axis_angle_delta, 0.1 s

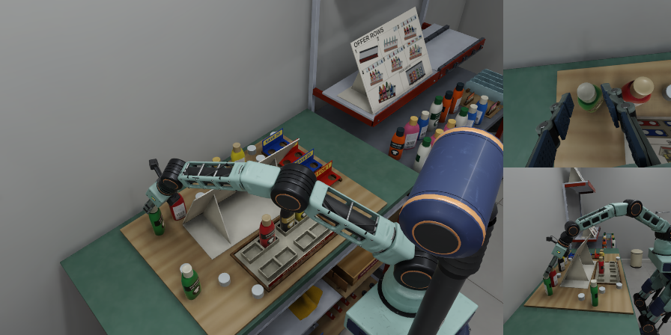R 765 341 169, 56 11 -82, 19 -98 0, 48. Base. Camera -199 662 1239, 57 -43 -70, -65 -76 -6

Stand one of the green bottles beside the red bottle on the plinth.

position: 1.0 0.2 -1.4; rotation: 0.46 -0.85 0.26 0.2
base: 0.0 0.0 0.0
